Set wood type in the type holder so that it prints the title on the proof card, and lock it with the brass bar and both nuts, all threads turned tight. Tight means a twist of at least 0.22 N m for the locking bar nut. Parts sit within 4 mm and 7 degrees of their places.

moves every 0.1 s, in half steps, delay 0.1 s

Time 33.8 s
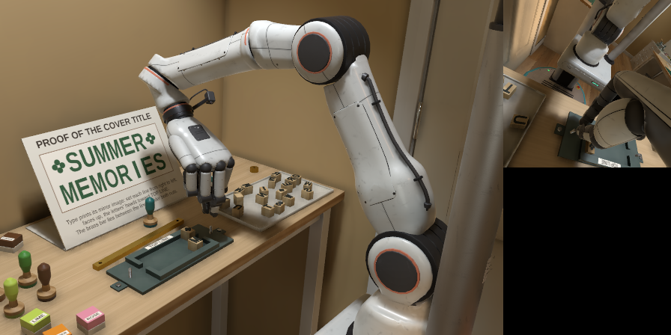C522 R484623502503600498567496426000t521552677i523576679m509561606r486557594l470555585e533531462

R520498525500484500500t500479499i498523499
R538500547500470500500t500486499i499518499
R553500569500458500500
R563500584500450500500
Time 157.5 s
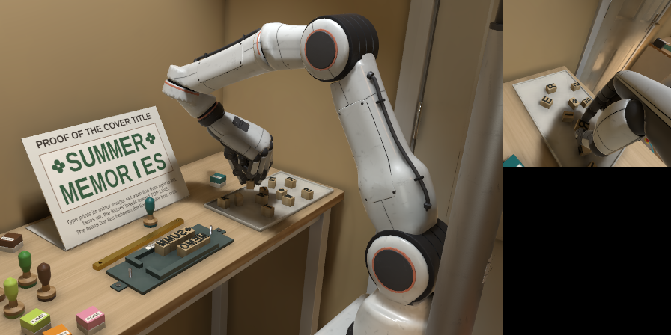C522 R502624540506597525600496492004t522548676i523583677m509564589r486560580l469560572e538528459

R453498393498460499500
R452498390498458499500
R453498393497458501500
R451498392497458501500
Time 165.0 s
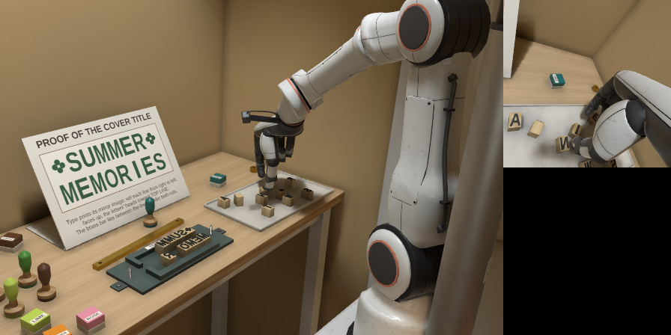C522 R514627555499600504475496597029t521532677i521601678m509562605r486557594l470555584e567518438

hold
hold
R503500502500502500500t500505500i500496500
R506502501500504500500
R506506501500504500500i500496500
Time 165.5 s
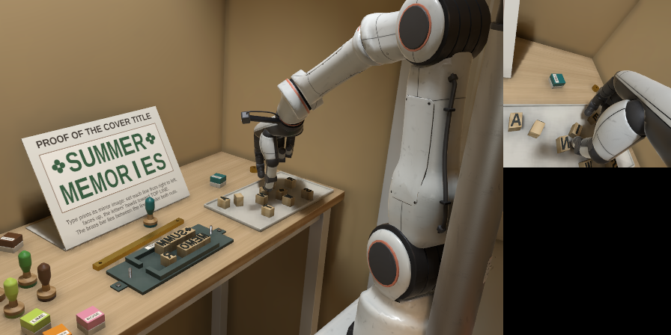C522 R514628555499600504476496597025t521534677i521600678m509562605r486557594l470555584e567518438

R504506500t500504500i500496500
R502508501t500504500i500496500
R500508500i500496500
R501514498
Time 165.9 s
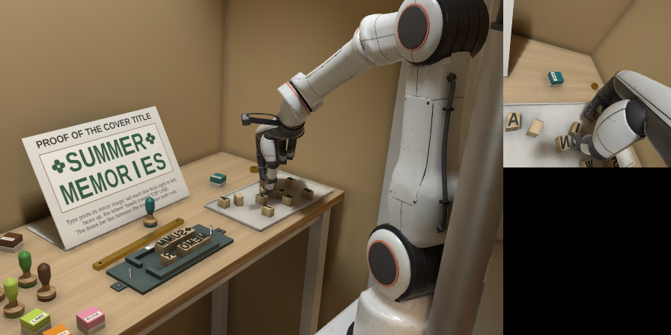C522 R514630555499600504477496597018t521539677i522595678m509562605r486557594l470555584e566518439

R501518498t500506499i500494499m500500497r499500497l500501498
R500518500t500500499i500499500m500500501r499500500l500500501
R500512500t500503499i500496499m500500499r500500499l500500499
R502506497t500499501i500500501m500500502r500500502l500500502
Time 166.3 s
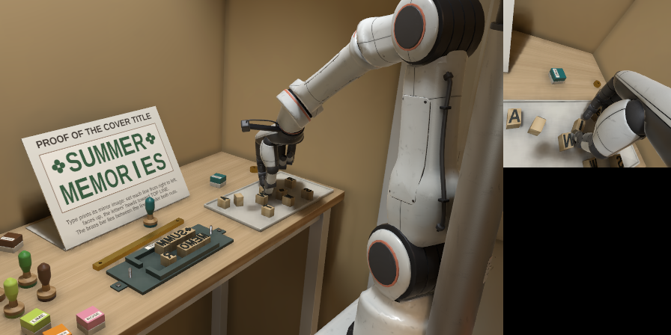C522 R514633555499600504477496597013t521542676i522592678m509561604r486557593l470556584e565518441

R503500495t500500501i500499500r500500501l501500500
Rt500504499i500495499m500500498r500500498l501500498
Rt500499500i499499500m499501501r500500501l501500500
Rt500499500r500500501l500500501
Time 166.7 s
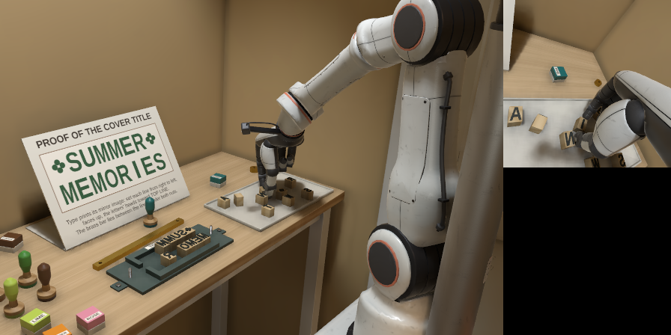C522 R515634555499600504477496597010t521544676i522589677m509561603r486557592l470556583e565518441

Rt500500501i499500500r500500501
Rt501506499i501494498m500500498r500501498l500500498
Rt501510498i502490498m500500495r500500496l501500496
Rt500499500i500501500m500500501r500500501l500500501
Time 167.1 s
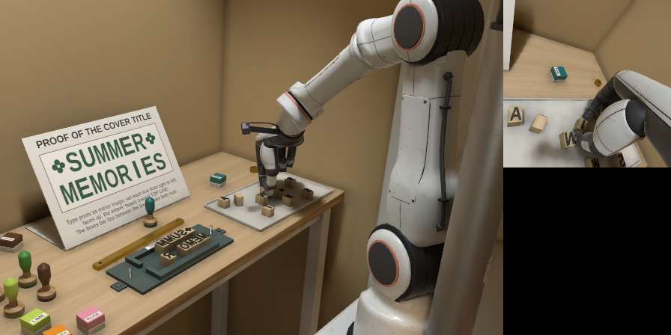C522 R515634555499600504477496597011t521544676i522589678m509562605r486557593l470556584e565518441

Rt500503500i500499500m500500502r500500501l500500502
Rt500506499i500495499m500500499r500501498l500501499
Rt501510498i501491498m500500495r500500496l501501496
Rt501508498r500500496
